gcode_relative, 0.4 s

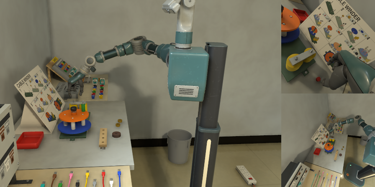R 661 -275 930, 1 1 -100, 82 57 1, 28, tips 15 17 124, 15 77 125, 7 43 74, -10 41 66, -21 39 59. Base. Camera 134 1171 1456, 8 -94 -32, -99 -10 3

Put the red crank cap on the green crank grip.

G91 G1 X5.5 Y-17.5 Z-52.4 A-0.2 B0.2 C-1.5 S28.2
